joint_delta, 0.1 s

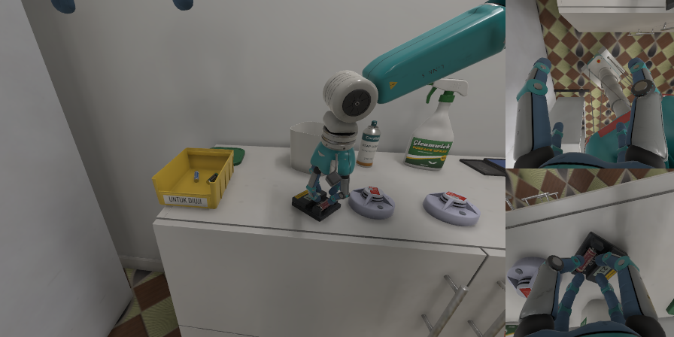R joints 50 84 -78 117 -115 63 -116, 372 -429 51, 12 -12 -99, 97 -19 14, 28, tips 0 -20 123, 20 0 124, 0 21 123, -20 0 124. L joints 133 21 -98 86 -44 73 -12, 348 -67 359, 0 0 -100, 0 -100 0, 126, tips 0 73 123, 73 0 123, 0 -73 123, -73 0 123. Torso joints 546. Camera 149 -56 311, 71 -55 -44, -61 -79 0

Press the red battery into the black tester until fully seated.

R494503513480545497549488t500503499i496500498m500496499r504500498
